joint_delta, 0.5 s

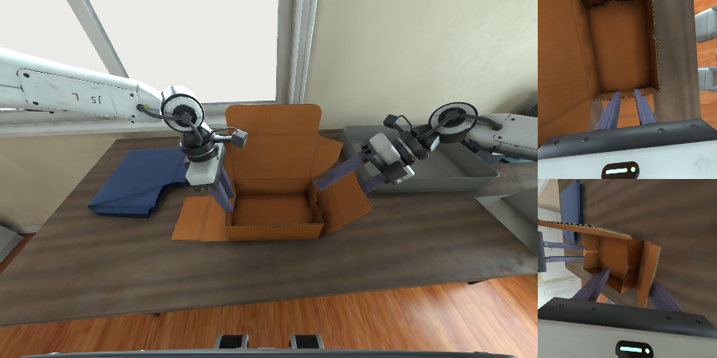R joints 102 62 -110 102 -49 58 -157, 447 -172 909, -1 65 -76, 2 -76 -65, 84. L joints 118 31 -124 105 -66 60 -27, 436 108 883, -1 -14 -99, -100 -4 1, 32. Torso joints 308. Base. Head 0 47. Camera 148 -1 1277, 68 0 -73, 0 -100 0

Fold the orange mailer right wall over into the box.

R590352470535396501729496 L495498494501487488504499 T499 B500500500 E499499
